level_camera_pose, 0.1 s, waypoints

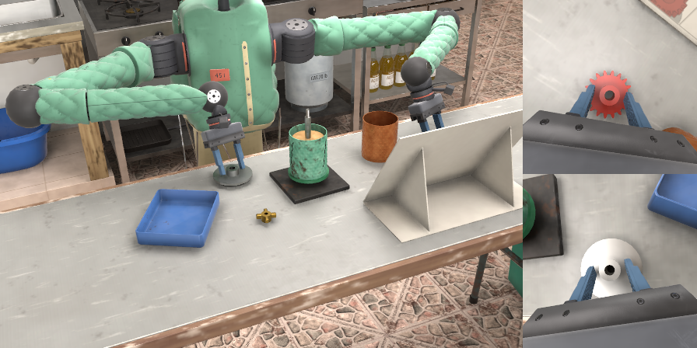R -129 884 1528, 21 90 -39, -88 0 -48, 51. L 483 890 1669, 29 91 -31, -74 0 -67, 52. Camera 919, -3 51 86, 100 5 0
R468721632521590461412500452051 L621722667529591469426500433052

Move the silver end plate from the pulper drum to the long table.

R468721632521590461413500452054 L621722667528591469426500433052
